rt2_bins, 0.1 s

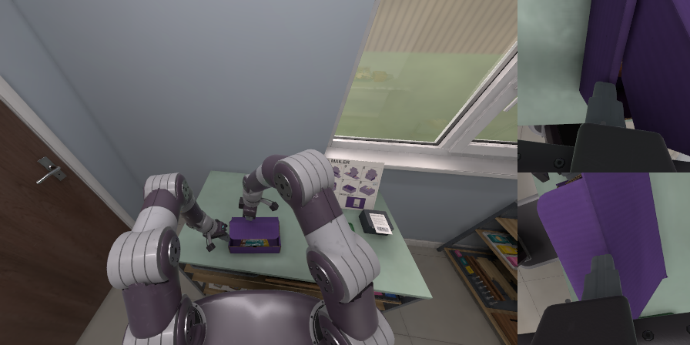R 427 34 249, 4 11 -99, 99 -13 3, 0. L 414 146 90, 8 -43 -90, 0 -90 43, 0. Base. Camera 23 -1 889, 73 -1 -69, -1 -100 0

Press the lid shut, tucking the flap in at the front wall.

0 128 130 128 127 128 130 255 128 128 128 128 128 128 255 128 128 128
